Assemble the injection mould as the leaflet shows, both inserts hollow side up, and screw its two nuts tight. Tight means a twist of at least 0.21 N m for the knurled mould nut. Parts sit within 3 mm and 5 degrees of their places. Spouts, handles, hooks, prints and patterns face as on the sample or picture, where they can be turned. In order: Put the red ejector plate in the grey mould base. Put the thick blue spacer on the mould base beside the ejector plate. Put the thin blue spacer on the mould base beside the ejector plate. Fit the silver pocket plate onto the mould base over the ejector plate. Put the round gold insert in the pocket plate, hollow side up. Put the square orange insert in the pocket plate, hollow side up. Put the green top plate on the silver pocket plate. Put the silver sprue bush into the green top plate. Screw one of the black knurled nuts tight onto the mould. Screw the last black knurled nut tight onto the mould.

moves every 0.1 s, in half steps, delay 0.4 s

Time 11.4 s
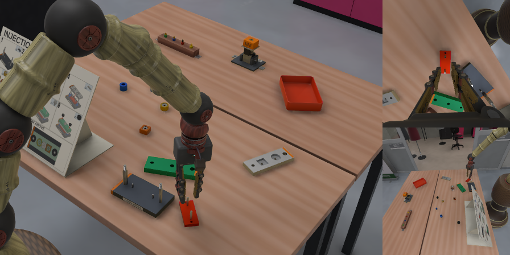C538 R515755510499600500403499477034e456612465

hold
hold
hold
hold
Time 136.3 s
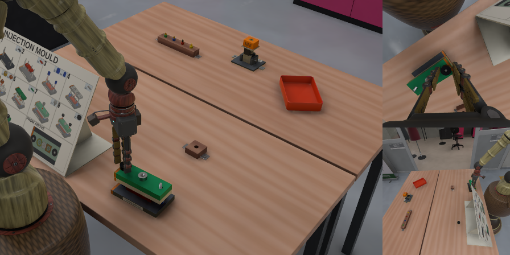C538 R469750534501600500450500586037e417600493

R500496497500374500500
R500496497500374500500
R500498497500374500500
R499498498500374500500
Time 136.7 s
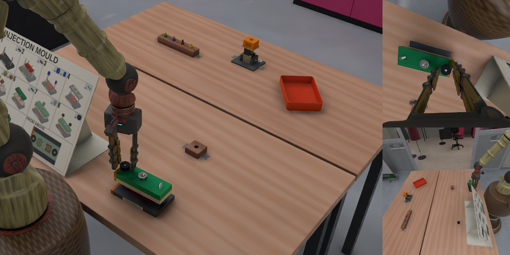C538 R469750534501600500401501516037e417600493

R499498498500374500500
R500496497500374500500
R499496496500376500500
R499496496500384500488
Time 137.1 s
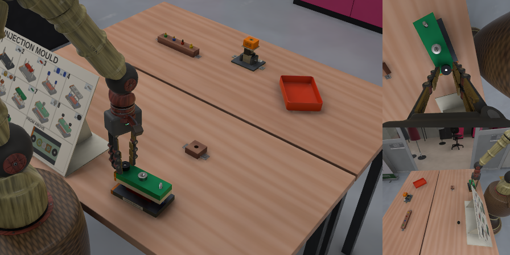C538 R469750534501600500419501442037e417600493

R499498498500424500500
R499498498500468500500
hold
hold
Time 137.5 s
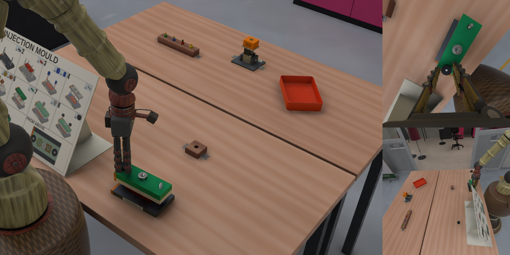C538 R469750534501600500504500400037e417599493

hold
hold
hold
R500496497500508500500
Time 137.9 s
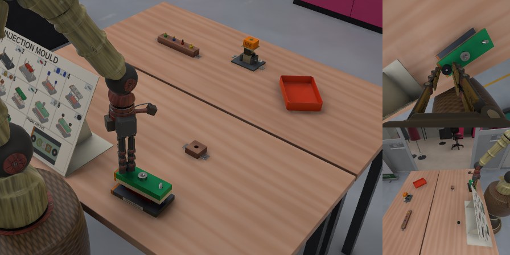C538 R469750534501600500538500407034e417599493

R500496497500550500500
R500496497500594500500
R500496497502620499500
R500496497502624499500
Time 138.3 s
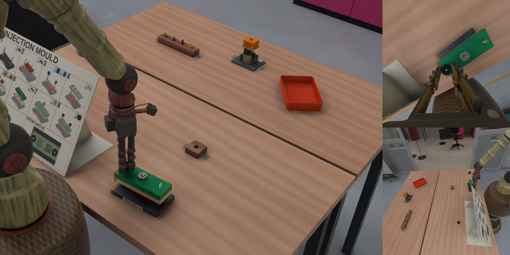C538 R469750534501600500538500407029e417599493

R500496497502626499500
R500496497501626502500
R498498497501626502500
R498498497500626500500
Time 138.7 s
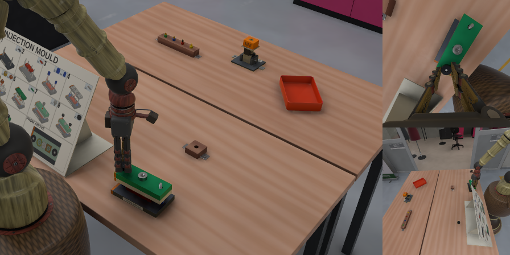C538 R469750534501600500484500401029e417600493

R498498497500626500500
R498498497502626499500
R498498497502626499500
R498498497500626500500
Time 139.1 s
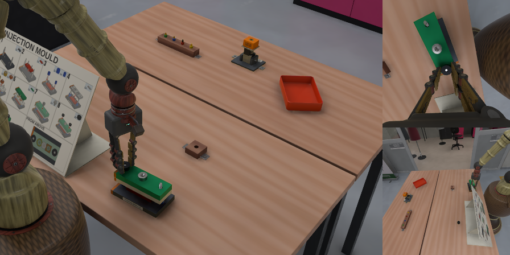C538 R469750534501600501420501441029e417600493

R496498498500626500500
R496498498500624500500
R496498498500624500500
R496498498500626500500
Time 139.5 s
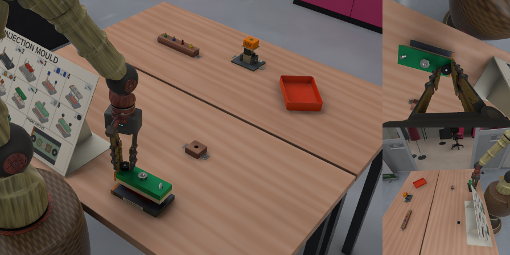C538 R469750534501600501407501535028e417600493

R496498498502626499500
R496498498502626499500
R497498500503626500500
R497498500503626500500
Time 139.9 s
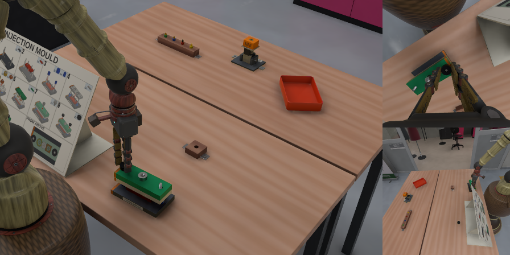C538 R469750534501600500458500591028e417600493

R497498500503626500500
R497498500502626499500
R497498500502626499500
R498498501502624499500
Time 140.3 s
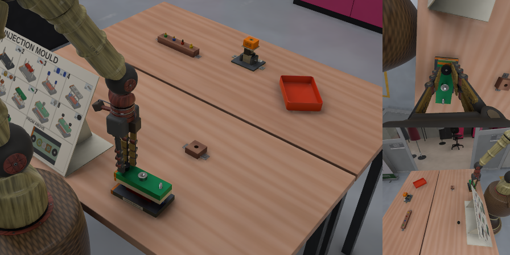C538 R469750534501600500553499585029e417600493

R498498501502624499500
R500498500502618499510
R500498500502578499508
hold
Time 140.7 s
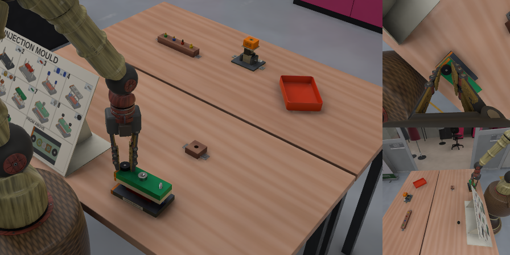C538 R469750534501600500599499512028e417600493

hold
hold
hold
R498496497
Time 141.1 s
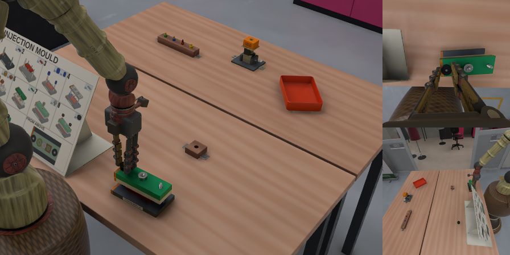C538 R469750534501600500580499440028e418600494

hold
hold
hold
hold
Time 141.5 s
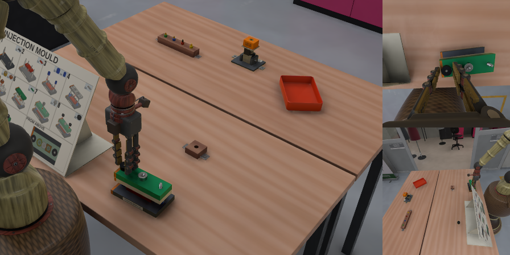C538 R469750534501600500579499439037e417600493

hold
R499498496500452500500
R499498496500402500500
R500498497500376500500
R499498498498374501500
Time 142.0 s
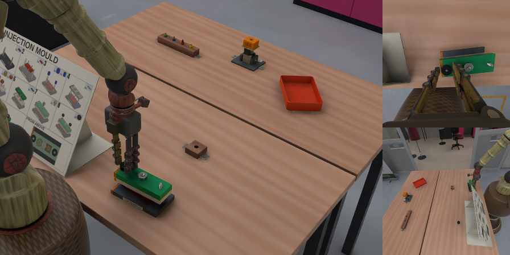C538 R469750534501600500579499439037e417600493

R499498498498374501500
R500496497500374500500
R500496497501376502500
R499496496500376500500
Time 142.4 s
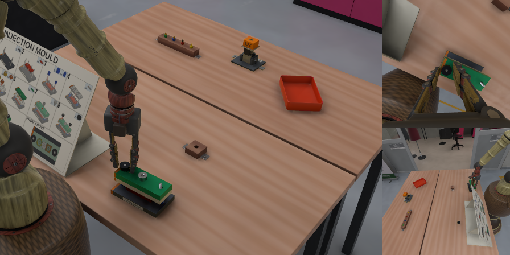C538 R469750534501600501599499489037e417600493

R500498497500374500500
R500498497500374500500
R500498497498374501500
R499496498500374500500
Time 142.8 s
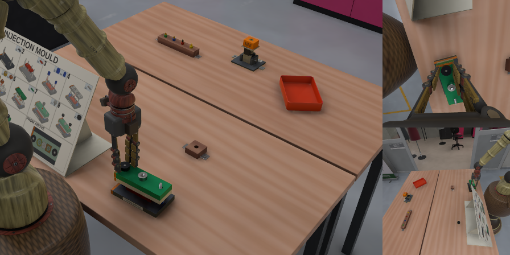C538 R469750534501600501564499577037e417600493

R499496498500374500500
R500498497500376500500
R500498497500374500500
R500498497500374500500
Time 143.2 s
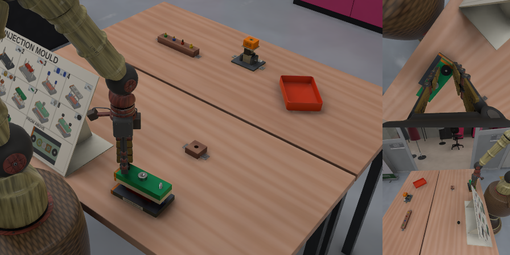C538 R469750534501600500480500598037e418600493

R500496497500374500500
R499496498500376500500
R499498498500374500500
R498498497500374500500
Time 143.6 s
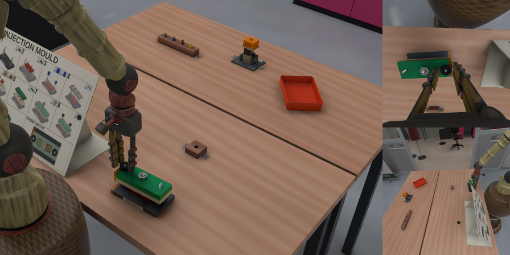C538 R469750534501600501417500556037e418600494

R499498496500374500500
R500496497500376500500
R500498497500374500500
R500498497500374500500
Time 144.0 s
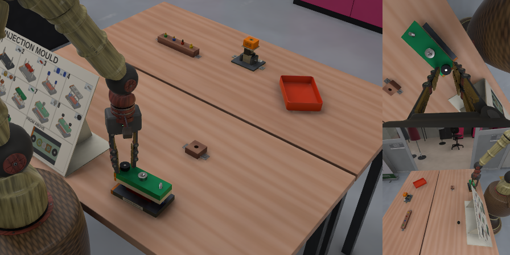C538 R469750534501600501408501461037e418600494

R500498497500374500500
R499496498500384500463
R499496498500424500500
R498496497500468500500
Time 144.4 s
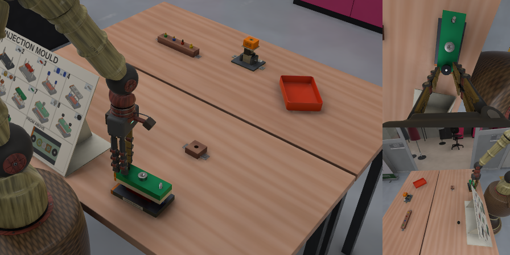C538 R469750534500600500472501404037e418600494

hold
R500498497
hold
hold
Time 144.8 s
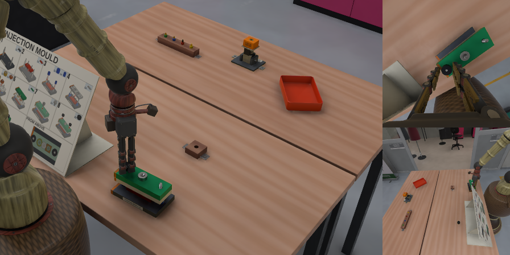C538 R469750534501600500537500407037e418600494

hold
hold
hold
R502498499502508499500
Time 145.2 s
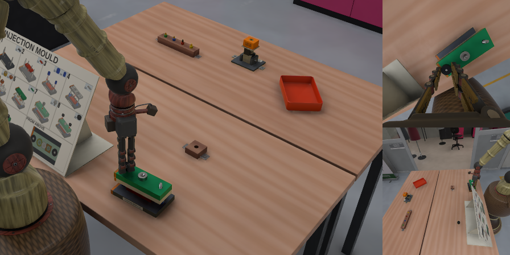C538 R469750534501600500538500407029e418600494

R502498499502548499500
R502498499502590499500
R502498499502614499500
R500498497502620499500
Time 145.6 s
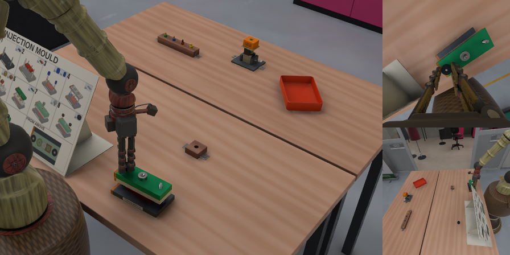C538 R469750534500600500537500407028e418600494

R500498497502622499500
R500498497502622499500
R500498497502620499500
R499498496502620499500
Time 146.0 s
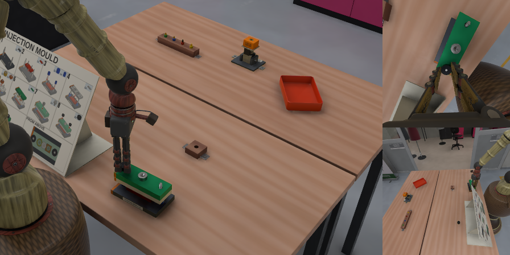C538 R469750534500600500477500403028e418600494

R499498496502620499500
R498498497502620499500
R498498497502620499500
R498498497500620500500
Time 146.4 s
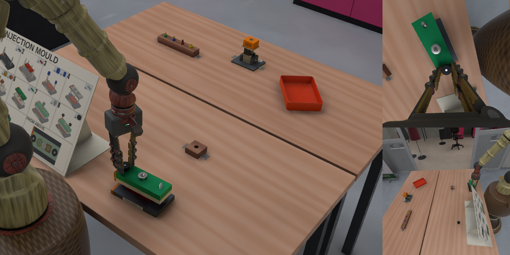C538 R469750534500600500417500444028e418600494

R498498497499620498500
R496498498499620498500
R496498498500620500500
R496498498500620500500
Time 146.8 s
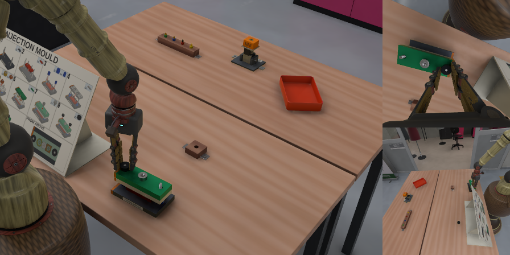C538 R469750534500600501406500535028e418600494

R496500498500620500500
R496500498500620500500
R494502499500620500500
R496502501502620499500
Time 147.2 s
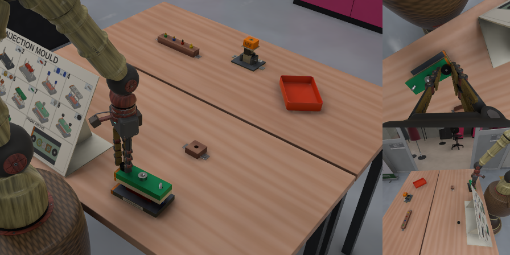C538 R469750534501600500464500593028e418600494

R496504501502620499500
R496504501502620499500
R496504501502620499500
R498504501502620499500
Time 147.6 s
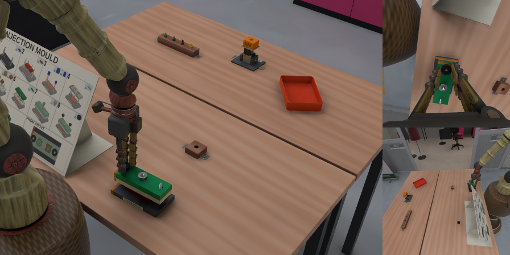C538 R469750534501600500546499589028e418600494

R498504501502620499500
R498504501502612499500
R498504501502574499500
R499504498
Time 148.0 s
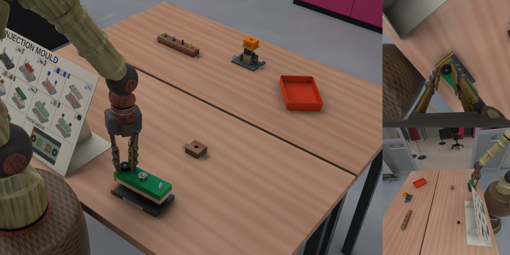C538 R469751534501600500597499524028e418600494

R498504497501508502500
hold
hold
hold
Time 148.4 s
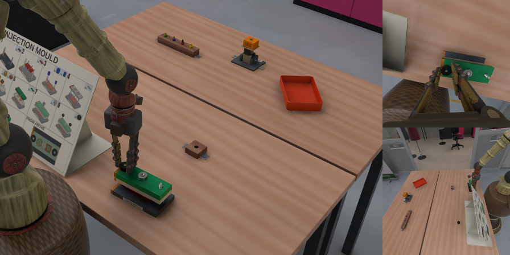C538 R469751534501600500593499463028e418600494

hold
hold
R498502497
R498500497500502500510
R498498497500502500509
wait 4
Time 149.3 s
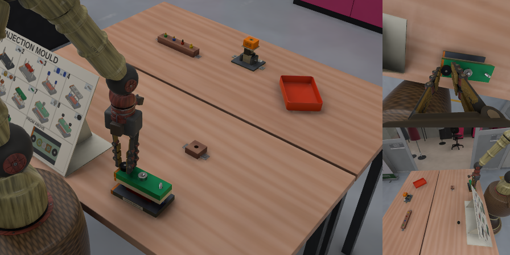C538 R469751534501600500592499462028e418600494

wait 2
R499490498
R500482500502500499511
R503470510502496499500
R508464524500490500500
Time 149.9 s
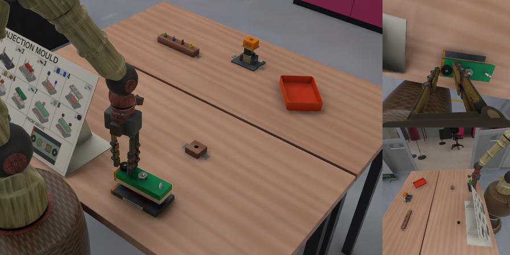C538 R469751534501600500592499461037e418600494

R514466552500480500500
R520476575498472501500
R520490598501464502500
R518500609501460502500
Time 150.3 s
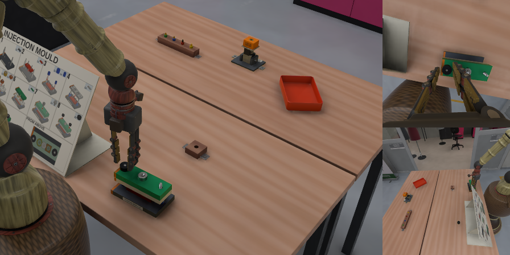C538 R469748535501600501592499462038e416599492

R512506614501456502500
R506508614502452499500
R496510614503450500500
R489510614503450500500
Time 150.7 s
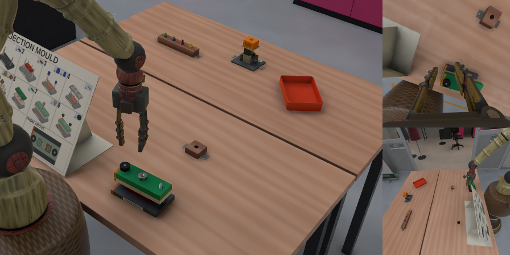C538 R473743553501600500599499483048e420599498

R481510613503448500500
R471512610503448500500
R457512606503446500500
R448510603503446500500
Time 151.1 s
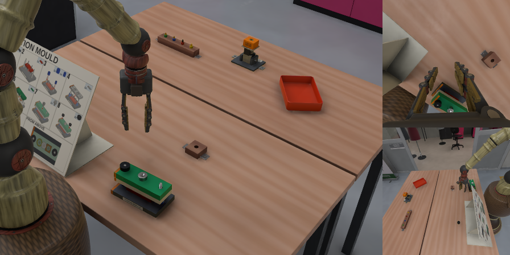C538 R473745577500600499599500516048e428604513

R437510596503446500500
R428510590501446502500
R419512582501446502500
R413510577502448503500
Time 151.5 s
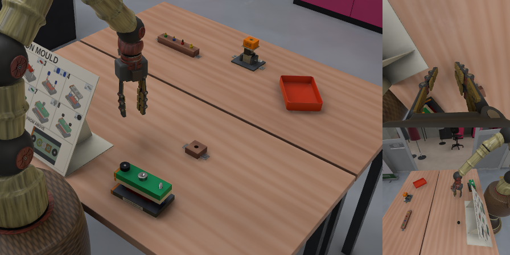C538 R467748600501600499586500551048e430610528

R407510566504450502500
R402508560503452500500
R397508553501454502500
R394508549501456502500
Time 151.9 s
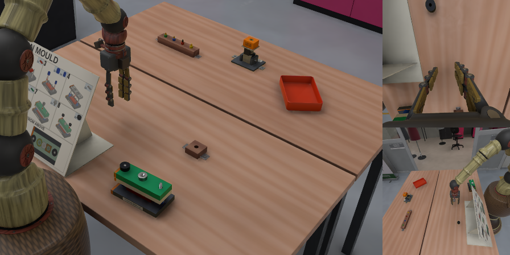C538 R452751618501600499561500580048e426615541

R399508542501460502500
R409506532501464502500
R431504522502474503500
R454500510502484503500
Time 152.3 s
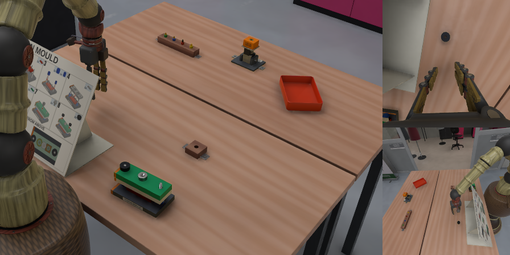C538 R434753630501600499535500594048e418619549

R480498503501492502500
hold
hold
hold
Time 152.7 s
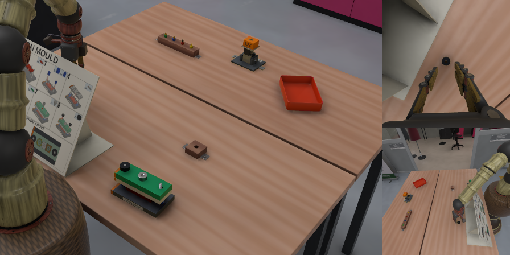C538 R415756638501600500510500599048e410622554

hold
hold
hold
R499504496e499518506
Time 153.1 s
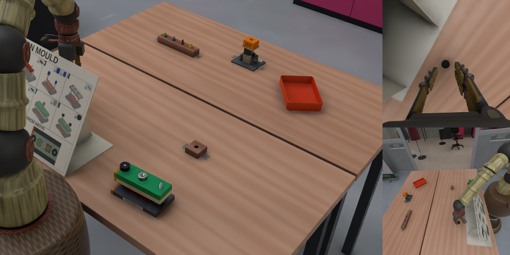C538 R413756638500600500506500600048e409622555

R498516494
R497534492
R498542497
R498548497
R499538498
R500522497501500502500
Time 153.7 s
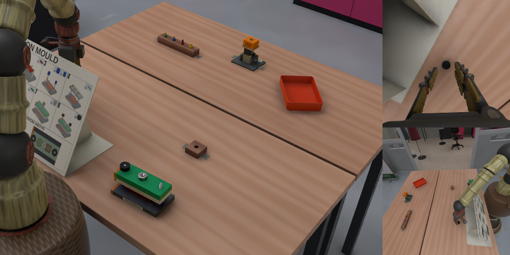C538 R412759638500600500507500600048e409624554

R501510494
hold
hold
R499496498500500500460
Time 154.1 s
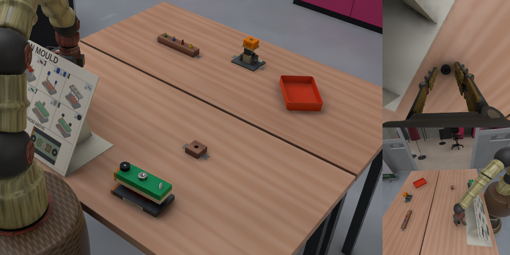C538 R412768638500600500507500600048e409629559

R499496498500500500460
R499496498500500500460
hold
R500496497502500499460
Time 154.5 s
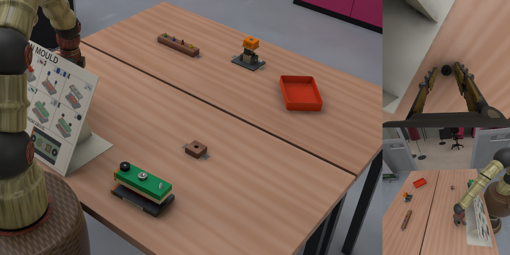C538 R412769638500600500507500600048e409629559

R500496497502500499460
hold
hold
hold
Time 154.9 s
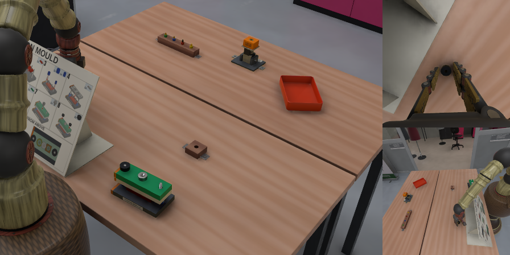C538 R412769638500600500507500600036e409629559

hold
hold
hold
hold
